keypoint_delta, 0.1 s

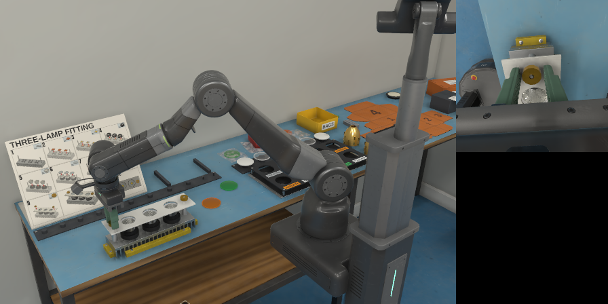R -355 867 1224, 0 100 0, -56 0 83, 31. Base. Camera 975, 0 46 89, 100 1 0

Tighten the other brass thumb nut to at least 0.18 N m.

R500501500516500517484500482 B500500500
